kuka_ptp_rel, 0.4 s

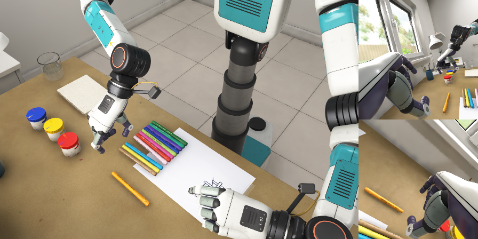R joints 75 32 -91 101 37 -72 82, 569 -52 139, 0 4 -100, 100 -6 0, 36, tips 15 10 113, 15 85 114, 6 36 87, -9 31 78, -19 32 71. L joints 42 37 -20 55 124 -82 -63, 576 239 205, -6 -77 -63, -50 57 -65, 35, tips 15 -10 113, 15 -85 114, 6 -36 87, -9 -31 78, -18 -32 71. Torso joints 424. Camera 839 383 739, -54 -43 -72, -63 77 1

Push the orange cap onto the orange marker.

R: PTP_REL {A1 -0.01, A2 -0.06, A3 0.00, A4 0.13, A5 -0.08, A6 -0.17, A7 0.16}
R: GRIP(35.5)
L: PTP_REL {A1 -0.02, A2 -0.01, A3 0.01, A4 0.09, A5 -0.01, A6 0.01, A7 0.03}
L: GRIP(35.3)
